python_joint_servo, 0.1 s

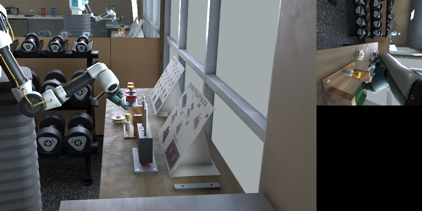R joints 17 8 102 53 -86 -107, 531 -136 142, 66 16 -73, -24 97 0, 33, tips 15 14 124, 15 80 125, 6 44 74, -10 40 66, -21 39 60. Torso joints 447. Base. Camera 79 -1732 661, 35 89 -30, 93 -36 2
arm.servo_j([0.298, 0.132, 1.778, 0.921, -1.496, -1.861])
arm.gripper.move(0.033)
arm.move_thumb(0.015, 0.014, 0.124)
arm.move_index(0.015, 0.080, 0.125)
arm.move_middle(0.006, 0.044, 0.074)
arm.move_ring(-0.010, 0.040, 0.066)
arm.move_little(-0.021, 0.039, 0.060)
torso.move(0.447)
base.move(0.000, 0.000, 0.000)

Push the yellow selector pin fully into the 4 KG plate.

arm.servo_j([0.307, 0.111, 1.718, 0.904, -1.469, -1.903])
arm.move_ring(-0.010, 0.039, 0.066)
